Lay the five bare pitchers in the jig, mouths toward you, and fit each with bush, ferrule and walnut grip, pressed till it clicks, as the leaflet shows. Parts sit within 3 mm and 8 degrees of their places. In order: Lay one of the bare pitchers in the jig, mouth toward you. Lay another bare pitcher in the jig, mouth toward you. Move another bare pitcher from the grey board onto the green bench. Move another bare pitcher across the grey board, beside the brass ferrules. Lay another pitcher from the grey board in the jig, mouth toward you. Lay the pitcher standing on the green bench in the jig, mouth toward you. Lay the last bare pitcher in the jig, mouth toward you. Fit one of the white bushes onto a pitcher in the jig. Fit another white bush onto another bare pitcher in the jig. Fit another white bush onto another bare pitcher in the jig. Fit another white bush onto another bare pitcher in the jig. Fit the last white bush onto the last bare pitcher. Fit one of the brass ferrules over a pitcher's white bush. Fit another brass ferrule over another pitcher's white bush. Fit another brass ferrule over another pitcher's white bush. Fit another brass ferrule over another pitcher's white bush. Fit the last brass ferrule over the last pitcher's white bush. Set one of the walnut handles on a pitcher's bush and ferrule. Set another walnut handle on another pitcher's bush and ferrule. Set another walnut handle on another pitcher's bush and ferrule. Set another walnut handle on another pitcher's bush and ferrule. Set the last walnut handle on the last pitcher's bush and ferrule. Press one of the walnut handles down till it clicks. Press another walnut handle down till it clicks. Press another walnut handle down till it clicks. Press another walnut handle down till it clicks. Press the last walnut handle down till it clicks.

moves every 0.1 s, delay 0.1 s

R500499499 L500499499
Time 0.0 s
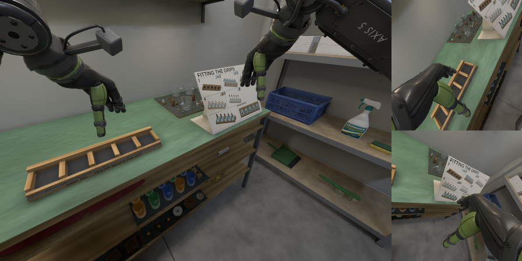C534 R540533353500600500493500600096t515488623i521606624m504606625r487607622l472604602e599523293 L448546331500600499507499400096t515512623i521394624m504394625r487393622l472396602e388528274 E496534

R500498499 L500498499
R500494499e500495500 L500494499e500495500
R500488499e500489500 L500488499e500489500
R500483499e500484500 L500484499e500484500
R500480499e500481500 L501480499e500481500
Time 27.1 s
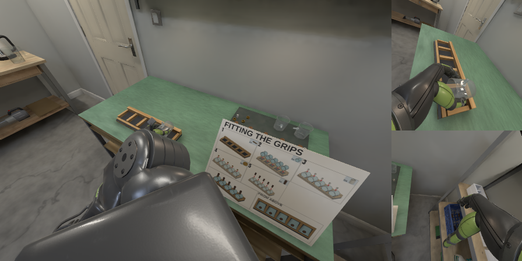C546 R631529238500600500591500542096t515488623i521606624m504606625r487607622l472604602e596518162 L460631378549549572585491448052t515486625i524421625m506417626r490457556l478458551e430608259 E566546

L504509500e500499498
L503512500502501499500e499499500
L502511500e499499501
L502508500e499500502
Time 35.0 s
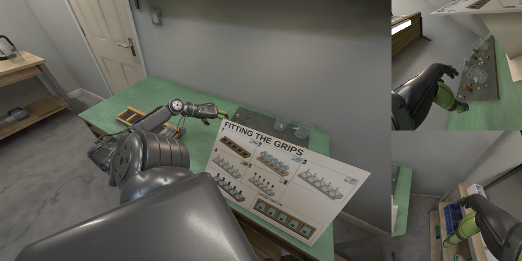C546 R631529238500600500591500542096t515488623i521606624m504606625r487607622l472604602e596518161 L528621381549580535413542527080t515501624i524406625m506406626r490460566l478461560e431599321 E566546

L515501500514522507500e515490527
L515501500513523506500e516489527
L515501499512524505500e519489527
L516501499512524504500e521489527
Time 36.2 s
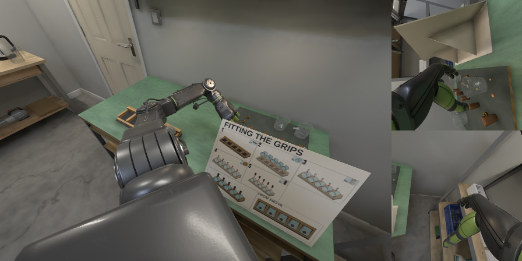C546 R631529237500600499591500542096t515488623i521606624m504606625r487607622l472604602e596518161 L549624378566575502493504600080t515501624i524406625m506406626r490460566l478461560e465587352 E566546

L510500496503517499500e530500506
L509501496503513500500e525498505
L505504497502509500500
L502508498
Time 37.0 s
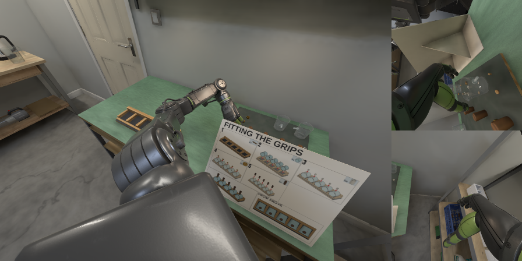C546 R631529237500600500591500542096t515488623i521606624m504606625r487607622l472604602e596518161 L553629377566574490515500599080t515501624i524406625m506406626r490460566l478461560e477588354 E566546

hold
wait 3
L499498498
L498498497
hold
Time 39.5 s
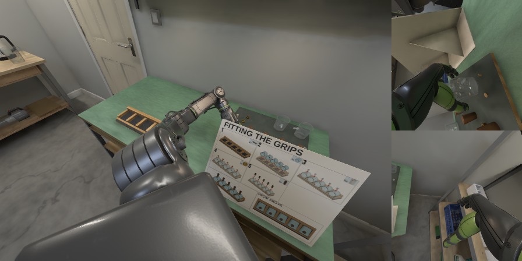C546 R631529237500600500591500542096t515488623i521606624m504606625r487607622l472604602e596518161 L554639377566574493510500599080t515501624i524406625m506406626r490460566l478461560e481598348 E566546

hold
Lt500494500i500507500m500506500
Lt500488500i500513500m500512500
Lt500488500i500513500m500512500
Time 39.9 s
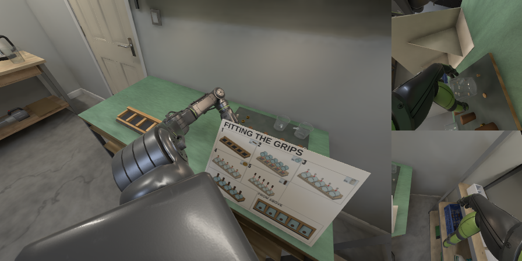C546 R631529237500600500591500542096t515488623i521606624m504606625r487607622l472604602e596518161 L553639377566574493510500599069t515496625i524413625m506412626r490460566l478461560e481598348 E566546

Lt500489500i500513500m500512500
Lt500490500i500505500m500499500
Lt500495500i499502500m500502499
Lt501481498i499507499m500509498r500500497l501499498
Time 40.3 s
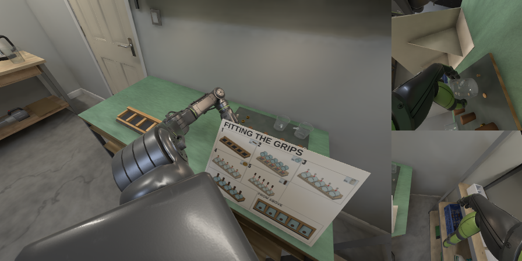C546 R631529237500600500591500542096t515488623i521606624m504606625r487607622l472604602e596518161 L553639377566574493510500599057t515489625i524420625m506416626r490460566l478461560e481598348 E566546

Lt502470494i498515498m500517496
Lt503467492i498517497m500518495r500500497l501499497
Lt502465492i498519497m499520495r500500497
Lm499521495r500500497l500500498
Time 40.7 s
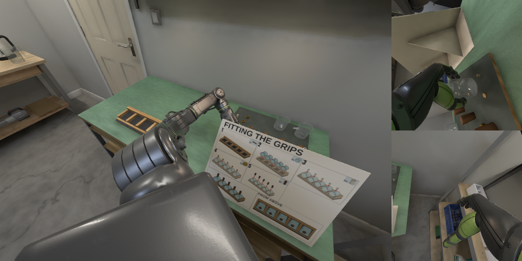C546 R631529237500600499591500542096t515488623i521606624m504606625r487607622l472604602e596518161 L553639377566574493510500599053t516487624i524421625m506418625r490460563l479460557e481598348 E566546

Lr500500497l500500498
Lt502465491m500519495r500500497l500500498
L500497499
L500488499t502464491r500499497l500499498
L499477498
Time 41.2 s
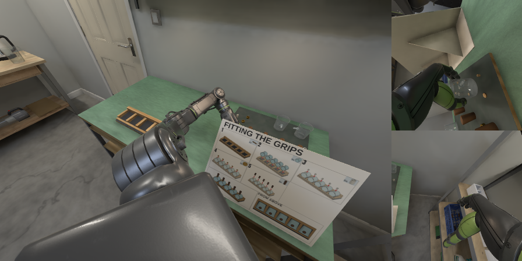C546 R631529237500600500591500542096t515488623i521606624m504606625r487607622l472604602e596518161 L554638377566574493510500599053t516488625i524422625m506419625r490460559l479460554e481597349 E566546

L499467498
L499461499r500499499l500499498
L499458499e496484509
L499458499e495481510
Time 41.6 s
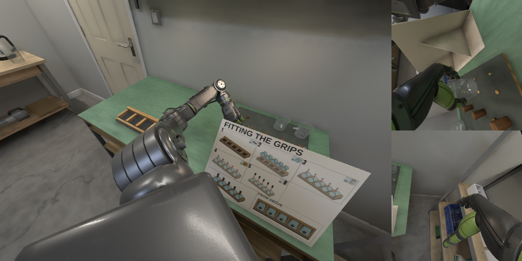C546 R631529237500600500591500542096t515488623i521606624m504606625r487607622l472604602e596518161 L554624377566574493510500599053t516488625i524422625m506419625r490458557l478459552e478592351 E566546

L499459499r499499499e496481509
L499459498e497479510
L499458498e497478509
L499459499e499477509
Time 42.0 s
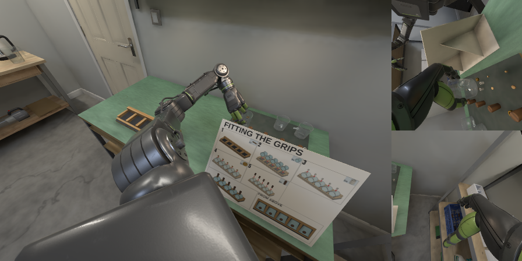C546 R631529237500600499591500542096t515488623i521606624m504606625r487607622l472604602e596518161 L554606377566575493510500599053t516488625i524422625m506419625r490457556l478458551e476583356 E566546

L499463499e501481507
L499468498e504487505
L500476498e504491503
L499484499e501492502
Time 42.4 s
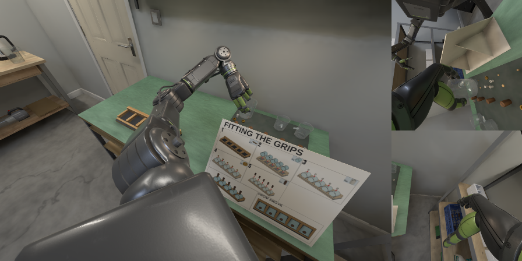C546 R631529237500600499591500542096t515488623i521606624m504606625r487607622l472604602e596518161 L554591377566574493510500599053t516488625i524422625m506419625r490457556l478458551e477576358 E566546

L499492499
hold
L500498498
hold
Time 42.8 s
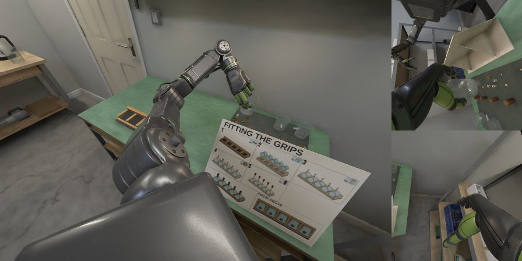C546 R631529237500600499591500542096t515488623i521606624m504606625r487607622l472604602e596518161 L554589377566574493510500599053t516488625i524422625m506419625r490457556l478458551e477575358 E566546

hold
L499499498
L499500498500499500500
L499500499500498500500
L499500499500497501500
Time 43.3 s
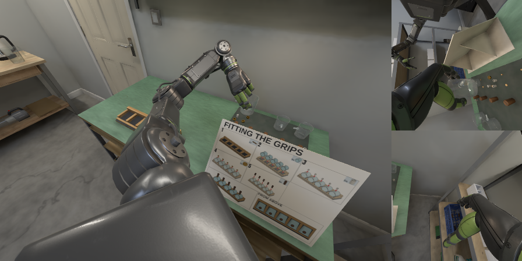C546 R631529237500600500591500542096t515488623i521606624m504606625r487607622l472604602e596518161 L554589377566574494509500600053t516488625i524422625m506419625r490457556l478458551e476575358 E566546

L499501499501496501500e498504499
L498501499501495501500
L498502499500494502500e496505498
L498503500500492502500
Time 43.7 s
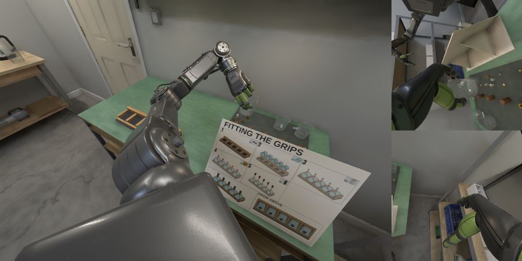C546 R631529237500600500591500542096t515488623i521606624m504606625r487607622l472604602e596518161 L553590378565576499501500600053t516488625i524422625m506419625r490457556l478458551e474577358 E566546

L499504500500491502500e494507497
L498503500501490503500e495509496
L497504500500488504500e493510495
L497505501500485504500e491510495
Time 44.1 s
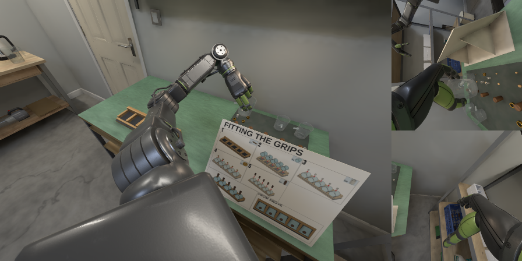C546 R631529237500600500591500542096t515488623i521606624m504606625r487607622l472604602e596518161 L552593379561579510485499599053t516488625i524422625m506419625r490457556l478458551e470580356 E566546

L496506502500482505500e491513494
L494505503499479506500t501464491e492515492
L494505504498476506500e493516491
L493505505498474506500e494515492
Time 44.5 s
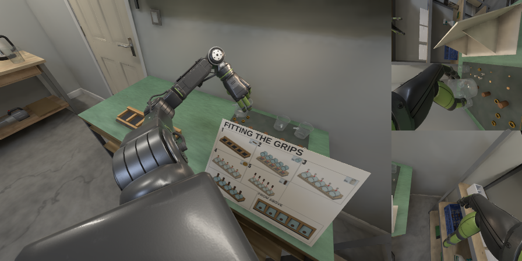C546 R631529237500600500591500542096t515488623i521606624m504606625r487607622l472604602e596518161 L550596381548584526455498589053t515488625i524422625m506419625r490457556l478458551e467587353 E566546

L493505505497473507500e496514492
L492503505495472507500e497511494
L491501506494471506500e498508495
L489501508494469506500e498506496
